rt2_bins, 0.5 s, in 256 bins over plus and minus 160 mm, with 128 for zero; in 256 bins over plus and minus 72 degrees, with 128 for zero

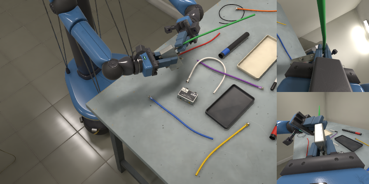R 557 -124 175, 56 82 -7, 83 -56 4, 24. L 573 -104 226, 30 -94 15, -60 -6 80, 10. Base. Camera 876 -720 932, -35 44 -83, 79 61 -1

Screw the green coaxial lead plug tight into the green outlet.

0 128 128 128 128 128 128 253 128 128 128 129 129 129 197 128 128 128
